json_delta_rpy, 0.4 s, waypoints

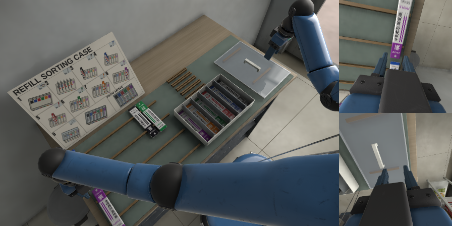R 376 -402 108, 10 -1 -99, -15 -99 0, 44. L 555 491 74, -17 2 -98, 17 98 -1, 44. Base. Camera 246 394 830, 35 -34 -87, -76 -65 -5

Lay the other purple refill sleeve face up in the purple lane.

{"right": {"position": {"x": 0.0, "y": -0.2, "z": 0.0}}, "left": {"position": {"x": 0.2, "y": 1.0, "z": -41.4}, "rotation": {"roll": 0.1, "pitch": -0.1, "yaw": 0.2}}}
